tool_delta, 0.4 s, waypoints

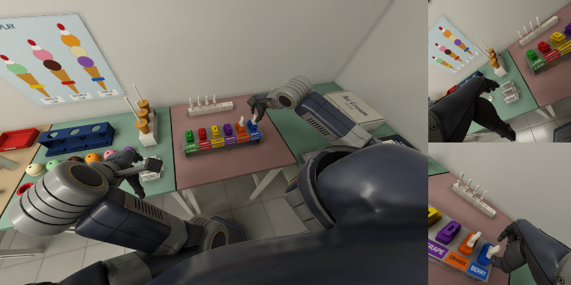R 178 443 457, -1 100 5, -21 -6 98, 23, tips 15 20 124, 15 70 126, 7 45 66, -10 40 58, -22 40 53. L -217 396 161, 0 100 0, 36 0 -93, 96, tips 15 12 123, 21 -106 124, 4 -106 125, -13 -107 122, -28 -104 102. Base. Camera 1421, 0 82 57, 100 0 0

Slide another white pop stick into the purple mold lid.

R516531468501500500503t500499500i500504500m499499507r500500505l501499506 L500500500 B500500500
